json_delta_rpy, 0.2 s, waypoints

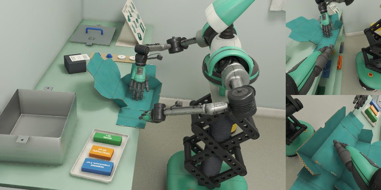R 450 -68 856, 0 -42 -91, 2 91 -42, 29, tips 56 104 74, 27 141 100, 4 154 101, -18 145 97, -40 123 85. L 338 319 866, -25 -17 -95, -50 87 -3, 29, tips 56 -104 74, 27 -144 96, 4 -153 102, -18 -145 97, -40 -123 85. Base. Camera 387 1567 1814, 3 -85 -53, -99 -8 7

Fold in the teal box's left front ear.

{"right": {"position": {"x": -0.9, "y": -4.5, "z": -7.2}, "rotation": {"roll": -3.3, "pitch": 0.9, "yaw": 0.0}, "grip": 0.14, "index": {"index_x": 0.0, "index_y": 0.0, "index_z": -1.0}, "middle": {"middle_x": 1.1, "middle_y": -12.6, "middle_z": 12.0}, "ring": {"ring_x": -0.1, "ring_y": 0.2, "ring_z": 0.3}, "little": {"little_x": -0.2, "little_y": 0.2, "little_z": -0.5}}, "left": {"position": {"x": -40.7, "y": -13.2, "z": -31.0}, "rotation": {"roll": -2.3, "pitch": -0.8, "yaw": 0.6}, "thumb": {"thumb_x": 0.0, "thumb_y": -0.2, "thumb_z": 0.1}, "index": {"index_x": 0.3, "index_y": -0.2, "index_z": -0.1}, "middle": {"middle_x": -0.1, "middle_y": 0.0, "middle_z": 0.0}, "ring": {"ring_x": 0.0, "ring_y": -0.1, "ring_z": -0.1}, "little": {"little_x": -0.8, "little_y": -0.5, "little_z": -0.3}}, "base": {"forward": -0.1, "left": 0.0, "turn_left": 0.0}}
